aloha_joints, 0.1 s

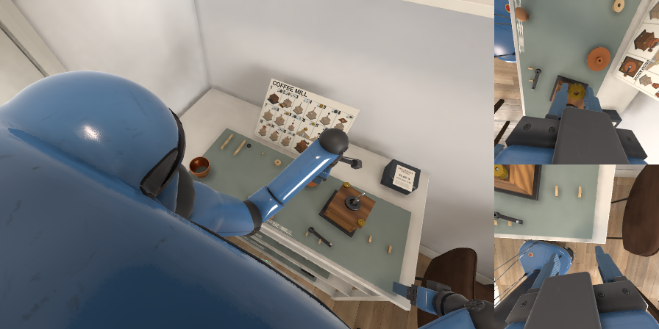R joints 20 -5 124 11 -108 -40, 415 -291 173, 23 11 -97, 43 -91 0, 69. L joints -13 18 105 0 -114 118, 536 110 221, 16 -3 -99, 96 26 14, 33. Torso joints 729. Base. Camera 82 47 882, 40 37 -84, 67 -74 0
[-0.230, 0.311, 1.835, -0.008, -1.987, 2.054, 0.35, 0.344, -0.092, 2.162, 0.196, -1.878, -0.705, 0.74, 0.729, 0.000, 0.000, 0.000]

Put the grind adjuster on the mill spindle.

[-0.343, 0.426, 1.705, -0.001, -1.990, 2.427, 0.29, 0.345, -0.092, 2.162, 0.197, -1.878, -0.706, 0.74, 0.730, 0.000, 0.000, 0.000]
